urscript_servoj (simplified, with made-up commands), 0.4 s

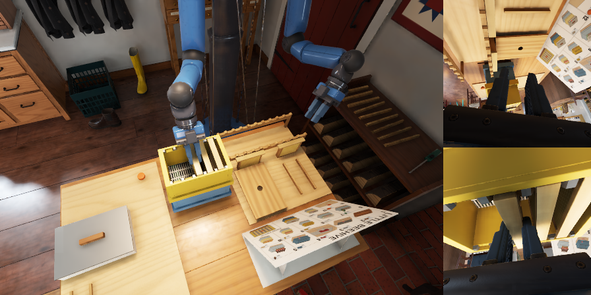R joints 23 2 111 11 -83 -20, 525 -361 252, 52 -2 -85, 3 100 0, 19. L joints 3 5 110 36 -96 -89, 516 109 284, 28 -57 -78, 94 0 34, 27. Torso joints 829. Base. Camera 920 -437 921, -51 22 -83, 35 93 4
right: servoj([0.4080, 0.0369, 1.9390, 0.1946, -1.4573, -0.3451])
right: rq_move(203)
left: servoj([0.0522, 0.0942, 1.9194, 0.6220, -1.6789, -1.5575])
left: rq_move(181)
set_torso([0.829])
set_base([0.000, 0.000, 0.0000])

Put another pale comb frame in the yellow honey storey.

right: servoj([0.4059, 0.0391, 1.9223, 0.1900, -1.4599, -0.3442])
right: rq_move(254)
set_base([0.000, 0.000, -0.0001])
